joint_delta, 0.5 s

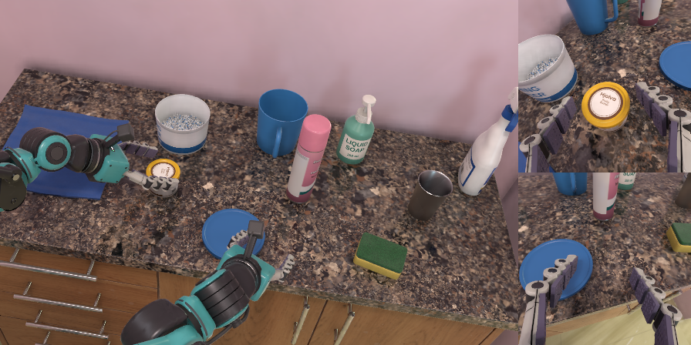R joints -6 24 133 27 40 154, 696 -36 64, 73 37 -58, 38 -92 -10, 76. L joints 12 14 138 24 39 150, 636 243 67, 81 -8 -58, -10 -99 0, 86. Torso joints 27. Camera 252 -412 903, 48 47 -74, 78 -61 12

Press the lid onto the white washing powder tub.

R500501500500500500500 L425507459469487572500
